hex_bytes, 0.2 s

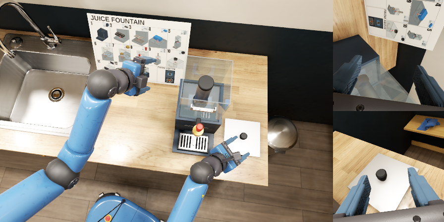R 260 875 142, 73 50 46, 53 0 -85, 64. L -78 677 356, 42 74 52, 25 -64 72, 88. Base. Camera 992, -2 95 32, 100 2 0

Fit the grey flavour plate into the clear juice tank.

8008008008008008005129AD6948698D77DE3A610B800800800
